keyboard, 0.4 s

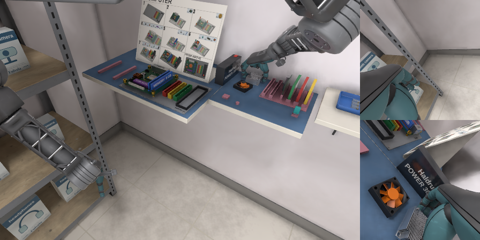R 321 459 841, 17 96 24, -82 1 57, 70, tips 15 4 125, 24 89 125, 6 89 125, -10 41 66. L -307 732 498, 0 100 -1, 34 -1 -94, 96, tips 15 12 123, 21 -106 124, 4 -106 125, -13 -107 122. Camera 1364, 0 64 77, 100 0 0

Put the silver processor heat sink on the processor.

R> x13 thumb 0 6 0 index 0 -9 0 middle 0 -8 0
